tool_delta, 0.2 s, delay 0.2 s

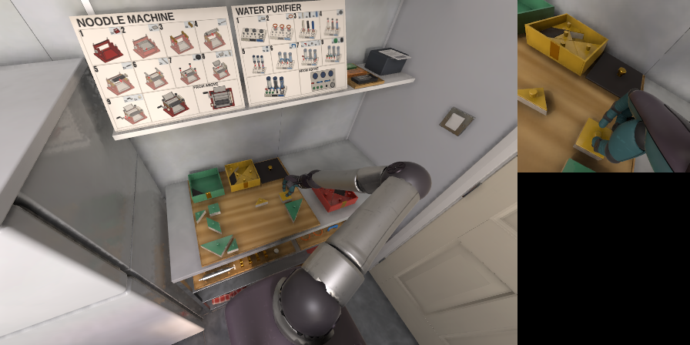R 138 819 614, -19 98 -8, -37 0 93, 7, tips 15 32 124, 16 63 125, 7 43 74, -10 40 66, -21 39 60. Base. Camera 1698, 0 74 67, 100 0 0

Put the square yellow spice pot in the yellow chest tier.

R498500511500500500494t499506500i500494500m500500500r500500499l500500500 B500500500
